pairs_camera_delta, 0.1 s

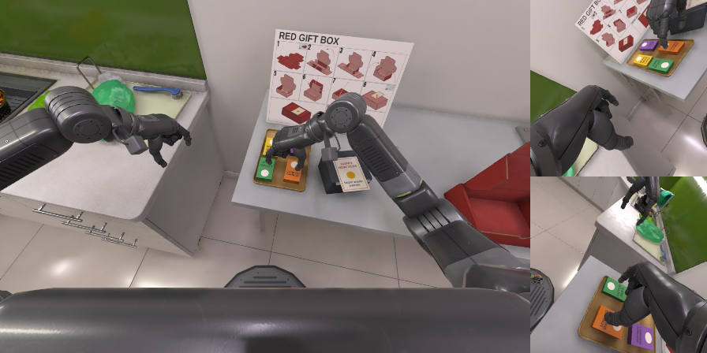R 53 -35 603, -5 56 83, -97 -22 9, 44, tips 15 6 124, 15 87 125, 6 44 74, -10 40 66, -22 39 59. L -234 -64 559, 0 53 85, -57 70 -43, 47, tips 15 -5 125, 15 -89 125, 6 -44 74, -10 -40 66, -22 -39 59. Base. Head 0 58. Camera 1455, 0 -53 -85

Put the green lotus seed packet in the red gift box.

R: position x=-38 y=-16 z=+34 rotation rx=+2.0 ry=+0.2 rz=-3.6 thumb thumb_x=+0 thumb_y=+0 thumb_z=+0 index index_x=+0 index_y=+0 index_z=+0 middle middle_x=+0 middle_y=+0 middle_z=+1 ring ring_x=-1 ring_y=+0 ring_z=+0 little little_x=+0 little_y=+0 little_z=+0 | L: position x=+0 y=+0 z=+0 rotation rx=+0.0 ry=+0.1 rz=+0.0 grip=-1 thumb thumb_x=+0 thumb_y=-1 thumb_z=+0 index index_x=+0 index_y=+0 index_z=+0 middle middle_x=+0 middle_y=+0 middle_z=+0 ring ring_x=+0 ring_y=+0 ring_z=+0 little little_x=+1 little_y=+1 little_z=+0 | base forward=+0 left=+0 turn_left=+0.0
